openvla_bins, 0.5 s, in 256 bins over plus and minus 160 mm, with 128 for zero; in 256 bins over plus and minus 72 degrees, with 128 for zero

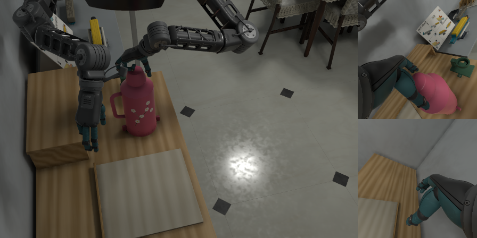R -232 44 1066, 0 66 75, -16 74 -65, 83, tips 15 -2 124, 24 96 125, 6 95 125, -10 41 66. L -166 -180 1412, -1 66 75, 97 18 -15, 93, tips 15 8 124, 23 -98 127, 6 -102 126, -10 -40 66. Base. Camera 1263, 0 -66 -75

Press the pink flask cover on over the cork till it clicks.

128 128 128 128 128 128 220 128 128 128 128 128 128 128 128 128 128 128 128 171 93 106 128 128 128 246 128 128 128 128 128 128 128 128 128 128 128 128 128 128 128
